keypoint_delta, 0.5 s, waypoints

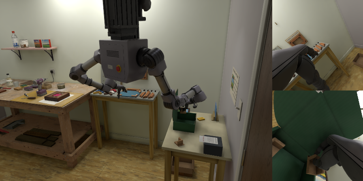R 365 688 1479, -10 91 40, -86 -28 42, 0, tips 15 35 124, 21 55 125, 5 45 62, -12 43 56, -28 40 51. L -163 638 1774, 15 97 21, -56 26 -79, 96, tips 15 12 123, 26 -105 124, 5 -106 125, -16 -106 122, -40 -102 103. Base. Camera 811, -1 32 95, 100 4 0

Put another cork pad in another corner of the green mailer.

R498556498504500501505500502t502510497i499490496m500499501r500499501l500499500 Li500500500m500500500 B500500500
